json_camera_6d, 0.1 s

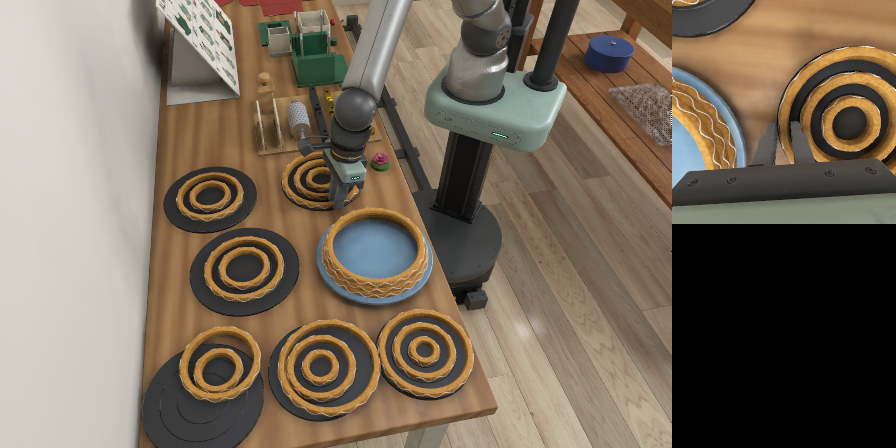R 0 -51 1093, -16 71 69, -37 -69 62, 17. Camera 1621, 0 -67 -75
{"arm": {"position": [0.000, -0.051, 1.093], "rotation": [-0.918, 0.155, -0.365, -0.365, -0.690, 0.625], "gripper": 0.017}}

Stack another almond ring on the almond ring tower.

{"arm": {"position": [0.000, -0.052, 1.093], "rotation": [-0.918, 0.156, -0.365, -0.365, -0.693, 0.622], "gripper": 0.017}}
